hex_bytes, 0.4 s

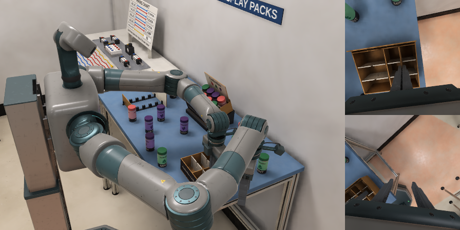R 234 827 842, 0 100 0, -34 0 -94, 66. L 166 963 1089, 0 100 0, 42 1 -91, 2. Base. Camera 1025, 0 53 85, 100 0 0

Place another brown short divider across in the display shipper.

8008008008008008007CA807800849800800800FFF800800800
